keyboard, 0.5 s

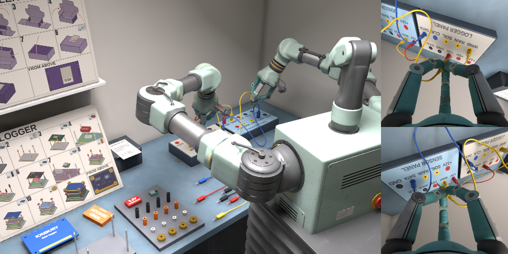R 256 751 1570, -48 88 3, -88 -48 2, 3, tips 0 -5 144, 12 4 146, -10 3 147. L 53 748 1403, 0 88 47, -16 47 -87, 5, tips 0 8 144, 11 -4 145, -11 -3 145. Base. Camera 910, 0 49 87, 100 0 0

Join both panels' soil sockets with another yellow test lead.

R> a13 f38 w6 k2 e4 j8 x3 L> d10 f39 w24 i8 q4 l4 x5 thumb 0 1 1 middle 0 0 1
